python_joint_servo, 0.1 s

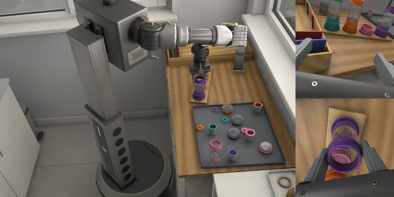R joints 82 40 -118 121 -64 -21 110, 384 -272 134, 0 0 -100, -84 53 0, 55. L joints 4 31 -25 90 -42 17 16, 447 123 113, 38 -91 -17, -92 -39 0, 110. Torso joints 910. Base. Camera -691 -1180 1305, 45 59 -68, 74 -67 -9
right.servo_j([1.437, 0.701, -2.053, 2.109, -1.119, -0.375, 1.912])
right.gripper.move(0.055)
left.servo_j([0.068, 0.540, -0.444, 1.573, -0.730, 0.299, 0.273])
left.gripper.move(0.110)
torso.move(0.910)
base.move(0.000, 0.000, 0.000)

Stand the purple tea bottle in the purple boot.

right.gripper.move(0.071)
